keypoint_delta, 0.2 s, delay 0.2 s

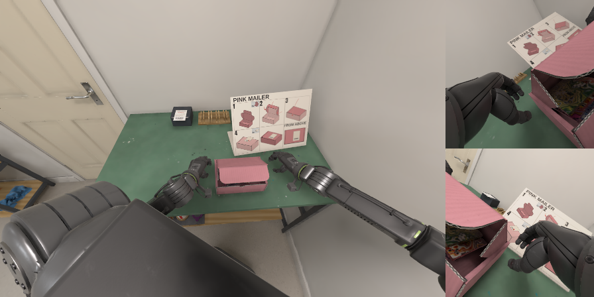R 215 531 350, -30 89 34, -26 -41 87, 31, tips 13 18 105, 18 62 106, 3 62 106, -11 62 102, -23 64 92. L -63 533 329, 24 90 37, -14 41 -90, 32, tips 12 -17 105, 18 -62 105, 3 -62 106, -10 -62 102, -23 -64 92. Base. Head 28 50. Camera 647, 0 77 64, 100 0 0

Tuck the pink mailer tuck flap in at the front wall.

R484450518502508476498493518t500488500i500511500m500511500r500512500l500511500 L497486567525494477522518446t501488498i500506499m500504499r500507500l500507500 B500500500
